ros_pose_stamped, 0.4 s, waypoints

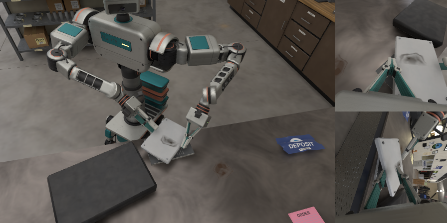R 369 400 81, 5 88 -47, 3 47 88, 38. L 365 578 65, 70 -7 -71, -12 -99 -2, 0. Camera 934 797 947, -59 -33 -73, -51 86 3
right_pose: {position: {x: 0.3690, y: 0.3996, z: 0.0807}, orientation: {x: 0.025, y: 0.858, z: 0.513, w: 0.013}}
right_gripper: {position: 0.0383}
left_pose: {position: {x: 0.3650, y: 0.5783, z: 0.0654}, orientation: {x: 0.922, y: -0.058, z: 0.383, w: 0.011}}
left_gripper: {position: 0.0000}

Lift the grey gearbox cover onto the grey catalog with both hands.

right_pose: {position: {x: 0.3673, y: 0.4103, z: 0.0567}, orientation: {x: 0.022, y: 0.847, z: 0.531, w: 0.013}}
right_gripper: {position: 0.0337}
left_pose: {position: {x: 0.3633, y: 0.5656, z: 0.0394}, orientation: {x: 0.922, y: -0.064, z: 0.381, w: 0.025}}
left_gripper: {position: 0.0004}
